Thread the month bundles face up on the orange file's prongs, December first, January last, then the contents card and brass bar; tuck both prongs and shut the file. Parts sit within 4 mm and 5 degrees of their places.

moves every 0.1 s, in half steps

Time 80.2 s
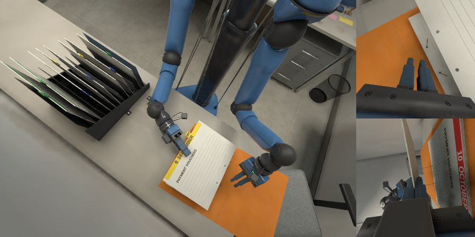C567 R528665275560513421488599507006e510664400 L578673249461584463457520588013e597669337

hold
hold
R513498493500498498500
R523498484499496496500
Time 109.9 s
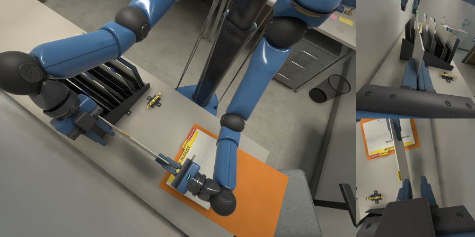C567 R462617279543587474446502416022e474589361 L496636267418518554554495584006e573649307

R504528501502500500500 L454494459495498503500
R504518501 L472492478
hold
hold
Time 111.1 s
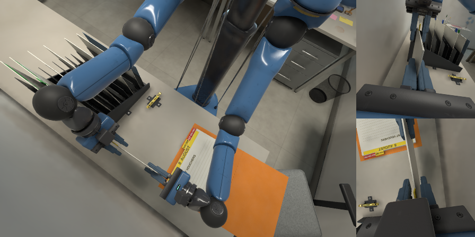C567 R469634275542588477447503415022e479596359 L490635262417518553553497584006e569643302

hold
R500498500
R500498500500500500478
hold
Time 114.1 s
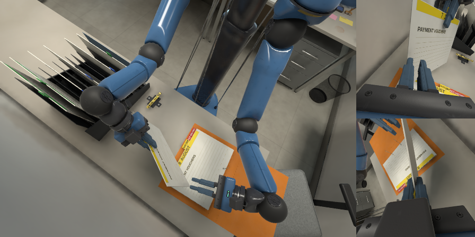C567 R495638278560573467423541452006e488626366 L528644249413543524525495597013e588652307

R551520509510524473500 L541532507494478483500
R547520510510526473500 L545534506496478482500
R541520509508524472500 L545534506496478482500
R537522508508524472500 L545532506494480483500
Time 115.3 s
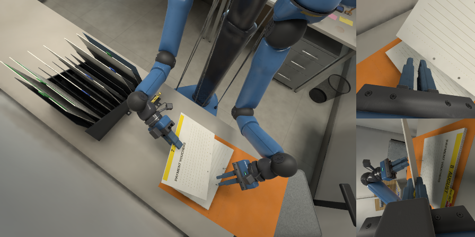C567 R519654281569535436453588498006e502658391 L560665251437574479476508597013e596667329

R525522500503522470500 L549524499496480482500
R522522499503522470500 L547522498496482482500
R521520495504522472500 L547520498496484482500
R523522495502518475500 L542518496496484484500
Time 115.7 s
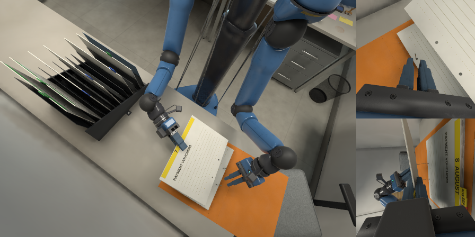C567 R524659280563522425475596507006e507664399 L570670250451581468465515592013e597669334

R523524493499514480500 L536516496497486486500
R522524491498508484500 L530512495498490490500
R522522489497502488500 L523508495498492492500
R513514493 L512504497
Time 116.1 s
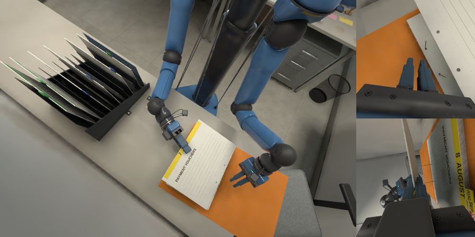C567 R529664278560514421488599508006e510665402 L577673249460584463458520589013e597669336

hold
hold
R500498502
hold
R507500496498498498500
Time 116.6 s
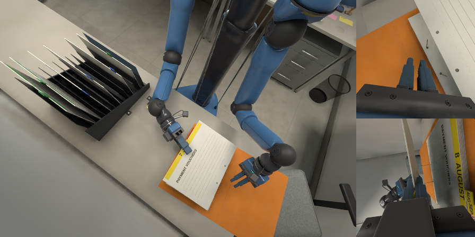C567 R529665278560513421488599508006e510665402 L578673249461584462458520588013e597669336

R518500490497496497500
R524500488497496497500
R518502490
R509504494
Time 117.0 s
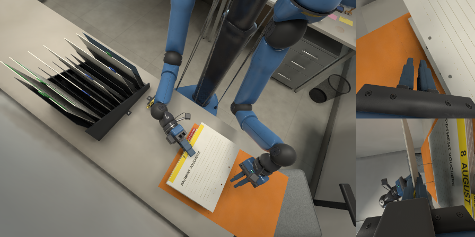C567 R533665275562511423489599506006e511664399 L578673249461584462458520589013e597669336

R504508499
R502518502500500500500
R500528502
R500538500500500500500
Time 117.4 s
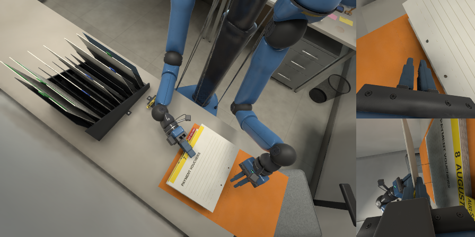C567 R534669275562511423489599506006e511664399 L577673249461584462458520589013e597669336

R500548500500500502500
R500544500
R500536500
R500522500
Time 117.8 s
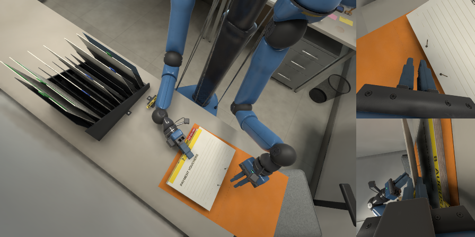C567 R534679275562512423488599506006e511664399 L578673249461584462458520589013e597669336

R500510502
R500500502500500502500
hold
R500498500
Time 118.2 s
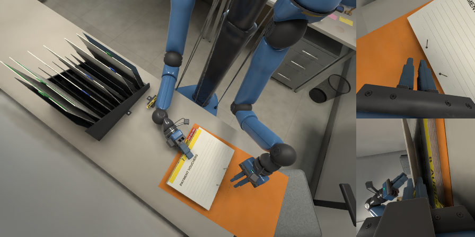C567 R534680275562513423487599507006e511664399 L578673249461584462458520589013e597669336

R500500500500500498515
hold
hold
hold
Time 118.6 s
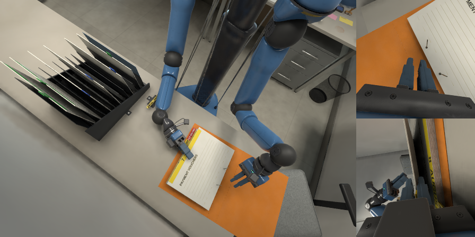C567 R534680275562513423488599507019e511664399 L578673249461584462458520589013e597669336

hold
hold
R497500503504500507500
R491502506511500522500
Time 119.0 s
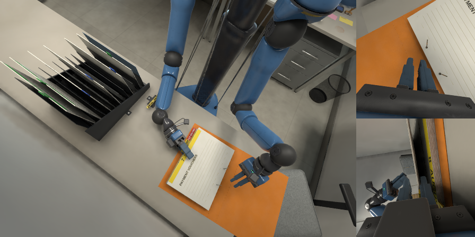C567 R533680275562515423486599508022e511664399 L578673249461584462458520589013e597669336

R480504513517500529500 L493498504
R466502520517500529500 L479494509503504503500
R444500531513500522500 L462488513504508507500
R420500543 L448484516505510511500
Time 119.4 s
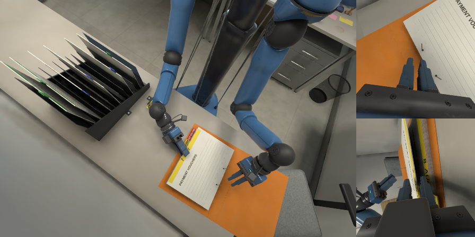C567 R526681280557536426467592519022e510665401 L573672251458583465460518590013e597669336

R416494546501498506500 L437480519506512515500
R430482536501494514500 L431478522506514515500
R446468523501492522500 L425476523506516517500
R458456512500488529500 L419474525508518519500
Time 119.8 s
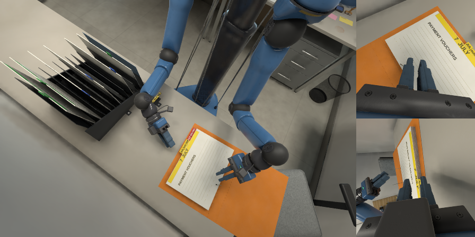C567 R510677288555542428457588519021e505666404 L558667256445579474468509594013e594669335

R466448504501486533500 L414472528509518521500
R473442498502486534500 L410470529509520521500
R475434491502484534500 L409470531509520521500
R475428487502482534500 L405468532509520522500
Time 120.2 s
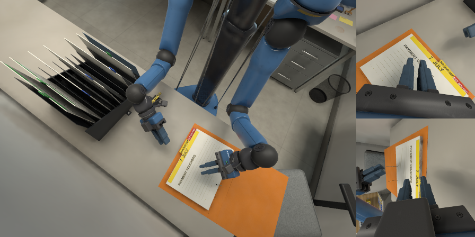C567 R503665288550557435434574514021e501661396 L539661262431572488482499598013e590667332

R474424483501482533500 L403468533509520522500
R471422480501482533500 L405466532509520522500
R466420479499480533500 L405466532509522522500
R462418478499478531500 L403466533508522525500
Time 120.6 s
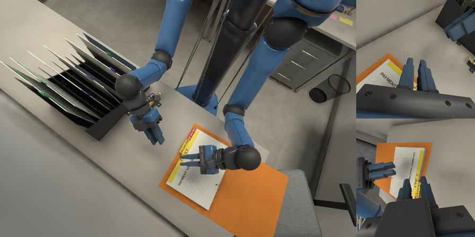C567 R497648284543569442416554504021e496649382 L517654270420559505498489599013e584666329

R458418479498478529500 L403464533508520525500
R450418479497476530500 L403464534509520522500
R443420482494476528500 L405466534509520522500
R433422485494474526500 L405466532509520522500
